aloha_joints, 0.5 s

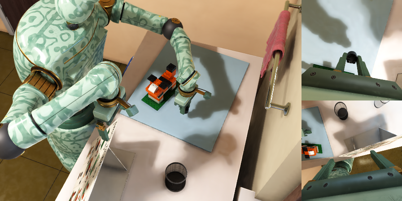R joints 159 55 -107 111 -101 129 -171, 442 -266 1051, 0 0 -100, 0 -100 0, 110. L joints 92 16 -77 82 112 -116 -90, 584 53 759, 1 -1 -100, -22 -98 1, 30. Torso joints 154. Base. Camera 757 -677 1868, -24 53 -82, 92 38 -2
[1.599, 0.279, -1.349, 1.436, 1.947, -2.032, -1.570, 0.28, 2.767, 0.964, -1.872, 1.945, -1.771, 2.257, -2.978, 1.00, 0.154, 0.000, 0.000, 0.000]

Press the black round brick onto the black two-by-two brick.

[1.750, 0.594, -1.374, 1.868, 2.229, -2.137, -1.403, 0.00, 2.767, 0.964, -1.873, 1.945, -1.771, 2.257, -2.978, 1.00, 0.154, 0.000, 0.000, 0.000]
